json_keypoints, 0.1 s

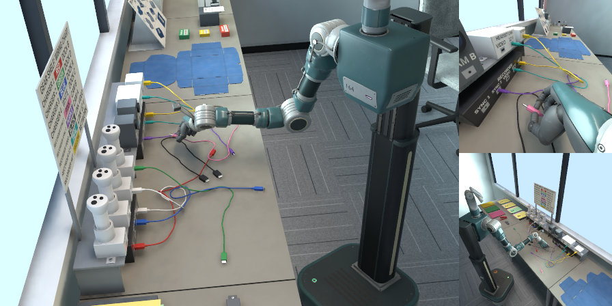R 428 -574 49, 47 -32 -83, -55 -83 1, 0, tips 18 35 106, 19 55 108, 7 45 63, -10 43 56, -22 42 51. Base. Camera 1168 1008 1168, -43 -70 -57, -83 55 -5
{"arm": {"points": [371.7, -536.1, 147.9, 433.2, -565.5, 48.7, 422.0, -582.3, 48.8], "thumb": [18.0, 35.1, 106.0], "index": [18.8, 55.1, 107.9], "middle": [6.5, 45.4, 62.6], "ring": [-10.3, 43.2, 56.0], "little": [-22.0, 41.8, 50.8]}, "base": [0.0, 0.0, 0.000]}

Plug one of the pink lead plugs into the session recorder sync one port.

{"arm": {"points": [414.8, -546.6, 126.3, 469.4, -570.7, 21.7, 458.5, -587.5, 21.8], "thumb": [19.0, 51.1, 97.0], "index": [22.7, 38.1, 94.8], "middle": [6.5, 45.4, 62.7], "ring": [-10.1, 43.7, 55.3], "little": [-21.5, 41.7, 50.8]}, "base": [0.0, 0.2, 0.000]}
